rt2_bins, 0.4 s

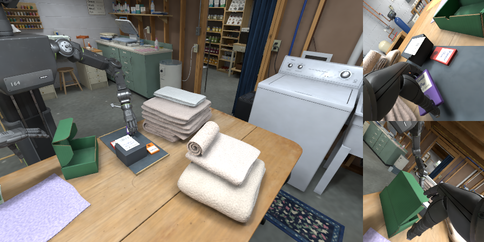R 402 -184 221, 0 42 -91, 0 91 42, 81, tips 12 -10 103, 18 88 104, 3 89 105, -10 90 102, -24 88 86. L 444 266 58, 5 7 -100, -78 63 0, 81, tips 13 8 104, 17 -88 105, 3 -88 105, -11 -88 102, -23 -83 88. Base. Camera 1129 -383 654, -40 76 -51, 88 48 3

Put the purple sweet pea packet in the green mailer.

0 128 128 128 128 128 128 0 128 128 128 128 128 128 128 128 128 128 128 128 128 128 128 120 81 157 121 133 83 38 128 128 128 128 128 128 128 128 128 128 128 128 128 128 128 128 128 128
